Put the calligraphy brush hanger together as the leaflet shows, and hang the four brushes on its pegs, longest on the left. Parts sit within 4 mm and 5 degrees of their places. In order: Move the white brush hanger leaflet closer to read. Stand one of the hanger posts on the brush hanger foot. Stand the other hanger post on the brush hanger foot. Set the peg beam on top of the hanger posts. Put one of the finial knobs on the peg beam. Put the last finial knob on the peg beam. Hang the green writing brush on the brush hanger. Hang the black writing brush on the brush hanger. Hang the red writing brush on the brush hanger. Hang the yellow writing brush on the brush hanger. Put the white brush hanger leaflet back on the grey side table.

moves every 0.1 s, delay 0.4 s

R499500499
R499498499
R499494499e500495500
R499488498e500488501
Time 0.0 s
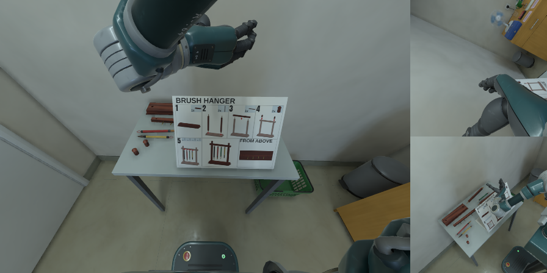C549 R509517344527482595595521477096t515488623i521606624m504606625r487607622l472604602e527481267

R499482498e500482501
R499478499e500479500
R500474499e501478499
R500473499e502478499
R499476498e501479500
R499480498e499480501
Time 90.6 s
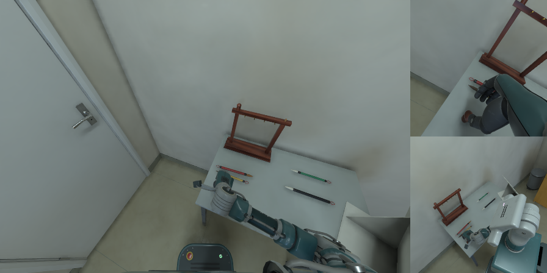C548 R511670318483597515538492592034t515522624i521571626m504572625r488572621l472574609e583629246

hold
hold
hold
R499499500
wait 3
R500504500
R500509500
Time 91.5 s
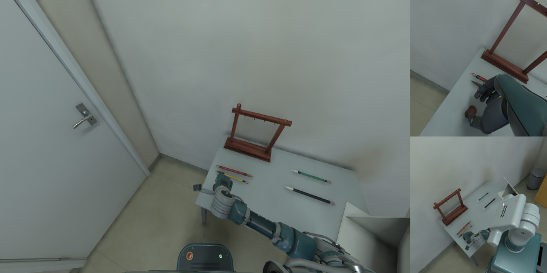C548 R511673318483597515538492592034t515522624i521571626m504572625r488572621l472574609e583629245

R500513500
R499515499501500500500
R499516499
R499516499
R500513499
R500510499
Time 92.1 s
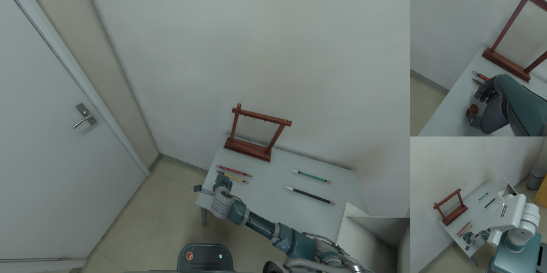C548 R511678318483597516538492592034t515522624i521571626m504572625r488572621l472574609e582630244

R499506499
R499502499
hold
Rt500505500i500494500m500495500r500496500l500495500
hold
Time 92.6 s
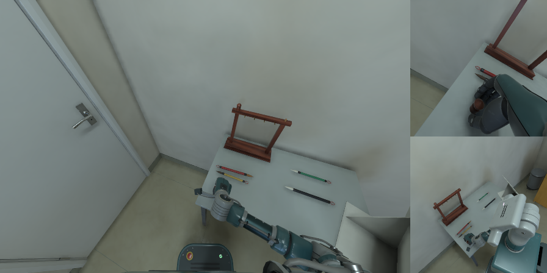C548 R511684318483597516538492592034t515522624i521571626m504572625r488572621l472574609e581631243

Ri500494500m500495500r500496500l500495500
Rt500505500i500494500m500494500r500496500l500495500
Rt500504500i500494500m500495500r500496500l500495500
Rt500505500i500494500m500494500r500496500l500495500
Rt500505500i500494500m500494500r500496500l500495500
Rt500500499i500499500m500494500r500496500l500495500
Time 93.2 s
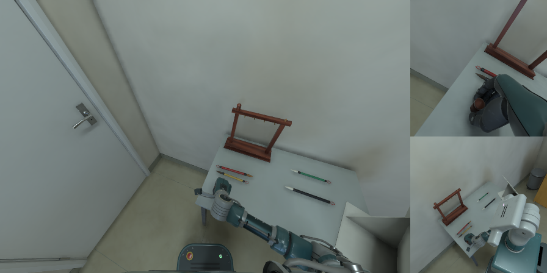C548 R511684318483597516538492592024t515526624i521565626m504567625r488568621l472569609e581631243

Rt500500499i500499499m500494499r500496500l500495500
Rt500505499i500495499m500499499r500494500l500493500
Rt500510498i500493498r500491500l500494500
Rt501515497i499492498m500499499
Rt501515496i499492497m500497499
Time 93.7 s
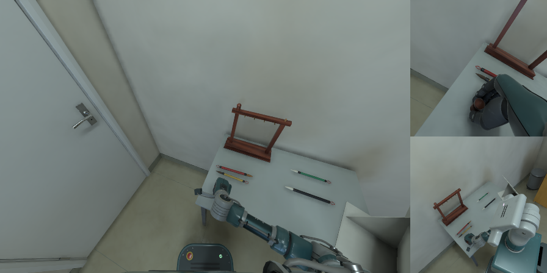C548 R511684318483597516538492592016t515529625i521560626m504558626r488561621l472561609e581631243

hold
hold
R499492499t501513497i500491497e504497504
R500482500
R504469504500502500500
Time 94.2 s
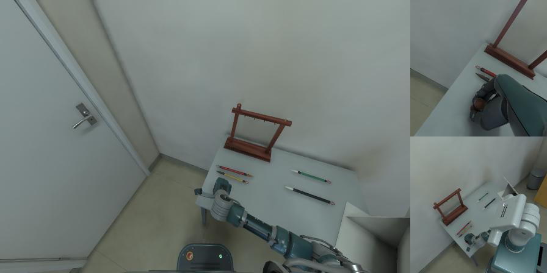C548 R511684318483597516538492592013t515531624i521559626m504559626r488552621l472554609e581631243

R511461507500504500500
R518457512500504500500
R524457516500504499500e517486514
R528459519500505499500e519483516
R531461520500505500500
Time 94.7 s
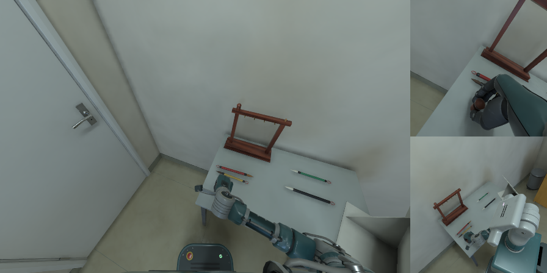C548 R514673320483597516541492591013t514531625i522559626m504559626r488552621l472554609e584629245

R532462521500504500500
R532462522500504500500t503512496m501495497
R532463522500504500500
R533464522500504500500
R534464522500504499500
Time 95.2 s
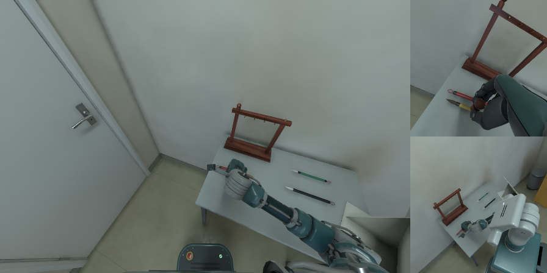C548 R529652329485597517548492588013t514531625i522559626m504559626r488552621l472554609e593620252

R534464523500504499500e516477511
R533464523501504500500m500496499e516477510
R534465523501504500500
R534466523500504500500
R534465524500503500500
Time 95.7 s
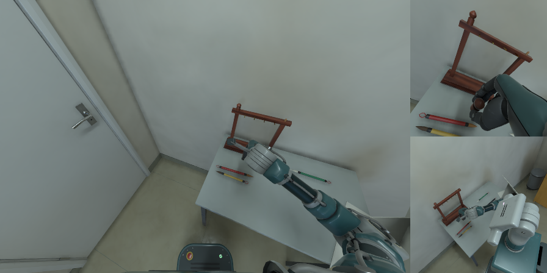C548 R547633342486597518554492584013t516531624i522559626m504558625r488552621l472554609e601610258

R534465524501503500500
R535466523501503500500
R535467523500504499500
R535468524500504499500
R534470524500503499500
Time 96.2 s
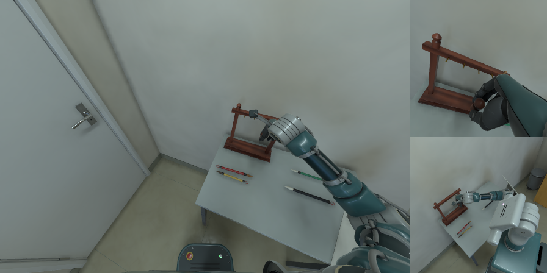C549 R565615355487597520559492581013t516531624i522559626m504559625r488552621l472554609e606600263

R532474522500503500500
R528482519500503500500e500487511
R524491516500503499500
R517502511501503499500
R510511506501502499500
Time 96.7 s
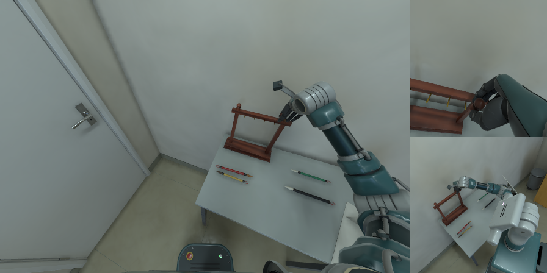C549 R584599367488597520563492577013t516531624i522559626m504559625r488552621l472554609e606592271

R504514502
R500511500500501499500
R499507499
hold
hold
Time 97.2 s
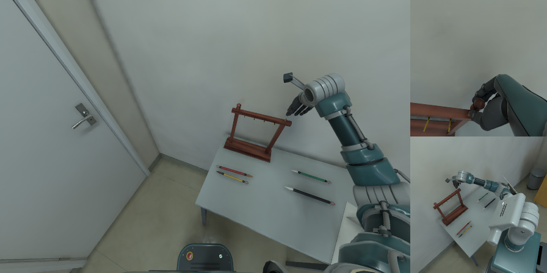C549 R593601373490597520566492575013t516531624i522559626m504559626r488552621l472554609e606591272

hold
hold
R498499498
hold
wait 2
R498502498
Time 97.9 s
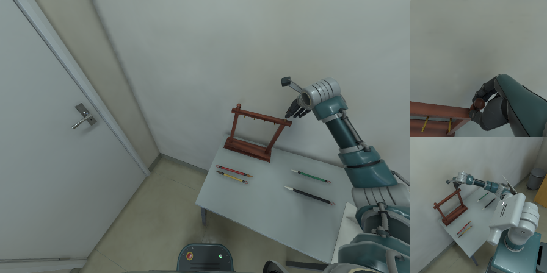C549 R593603373490598520566491574013t516531624i522559626m504559625r488552621l472554609e606592272

R498505498
R499506498
R499506498
R499507498
R499507499
R499507499
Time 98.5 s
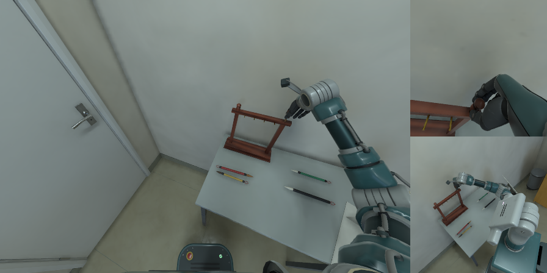C549 R592605373490597520566491574013t516531624i522559626m504559625r488552621l472554609e606592271

R498507499
R498506499
R499504499
hold
hold
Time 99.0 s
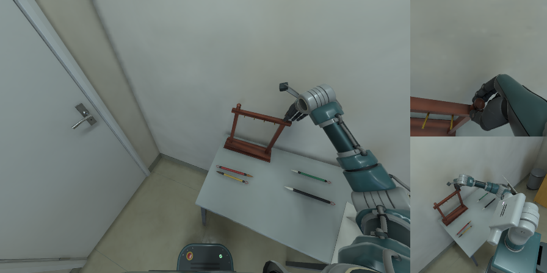C549 R593609373490597520566492574013t516531624i522559626m504559625r488552621l472554609e606594270

hold
Rt501506499i499495499m500498499
Rt500501500i500499500m500499500
R499498499t500499500i500501500m500501500r500501500l500501500
Rt500499500i500502500m500502500r500502500l500502500
Rt500498500i500502500m500503500r500503500l500503500
